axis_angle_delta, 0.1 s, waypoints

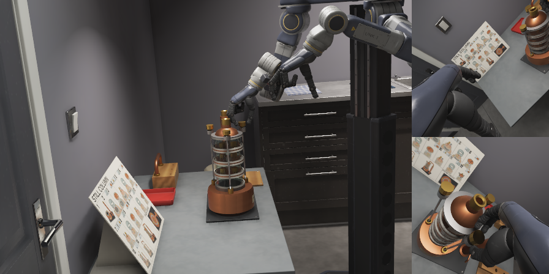R 404 -173 334, 0 0 -100, 81 -58 0, 32, tips 15 23 124, 23 70 125, 6 70 125, -10 41 63, -22 40 56. L 514 229 491, 0 0 -100, -64 77 0, 96, tips 15 12 123, 24 -106 124, 6 -106 125, -10 -41 66, -21 -39 60. Base. Camera 1533 1309 753, -53 -81 -24, -83 56 -8

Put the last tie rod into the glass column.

right position: 0.2 -0.1 0.2; rotation: 0.00 0.00 1.00 30.5; gripper: 3.2; thumb: 0.0 -0.1 0.0; index: 0.0 0.0 0.0; middle: 0.0 0.0 0.0; ring: 0.0 0.0 0.2; little: 0.1 0.0 0.3
left position: 0.0 0.0 0.0; rotation: 0.11 -0.01 0.99 0.5; thumb: 0.0 0.0 -0.1; index: 0.0 0.0 0.0; middle: 0.0 0.0 0.0; ring: 0.0 0.0 -0.1; little: 0.0 0.0 0.0
